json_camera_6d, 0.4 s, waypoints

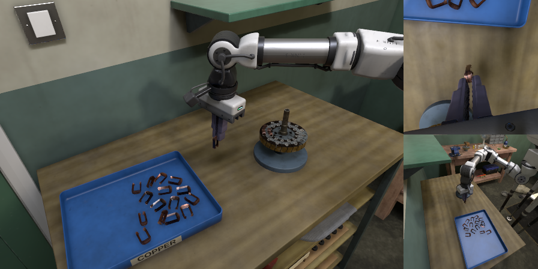R 44 -1 682, -2 78 62, -71 -45 54, 7. Base. Camera 522, -5 -81 -58
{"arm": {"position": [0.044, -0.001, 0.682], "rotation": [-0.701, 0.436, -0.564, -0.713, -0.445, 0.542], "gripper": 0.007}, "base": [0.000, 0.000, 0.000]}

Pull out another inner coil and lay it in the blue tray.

{"arm": {"position": [-0.047, 0.039, 0.698], "rotation": [-0.702, 0.433, -0.565, -0.688, -0.618, 0.380], "gripper": 0.000}, "base": [0.000, 0.000, 0.000]}
